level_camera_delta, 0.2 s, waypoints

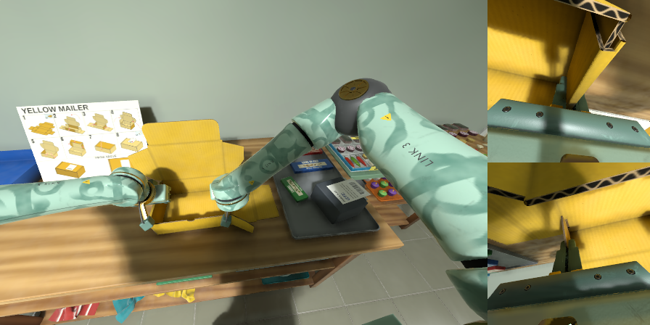R -51 458 363, -10 76 64, -99 0 -15, 2. L -284 482 329, -5 90 43, -99 2 -15, 9. Base. Head -13 42. Camera 517, 0 68 74, 100 0 0

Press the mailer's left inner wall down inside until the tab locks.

R501501501500501500498 L500502501499500501496 B500500500
